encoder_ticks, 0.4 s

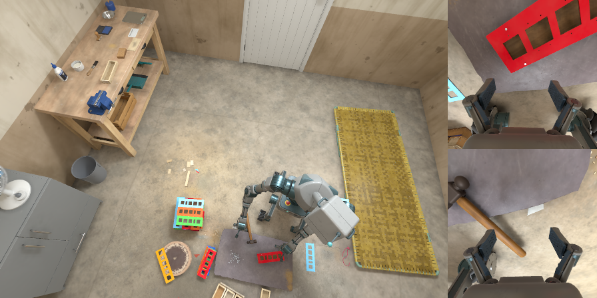R joints 35 28 -26 65 31 -59 11, 426 -348 117, -1 0 -100, 0 -100 0, 96. L joints 40 -7 -22 52 -4 -63 25, 442 65 106, -2 0 -100, 0 -100 0, 96. Torso joints 16. Base. Camera 689 -406 2316, -39 -17 -90, -41 91 0
2447,2364,1747,2788,2400,1375,2171,96,2504,1967,1795,2640,2005,1334,2329,96,16,0,0,2048

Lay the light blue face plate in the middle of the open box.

2449,2366,1768,2815,2395,1361,2166,96,2503,1965,1807,2676,1990,1320,2324,96,6,0,0,2048
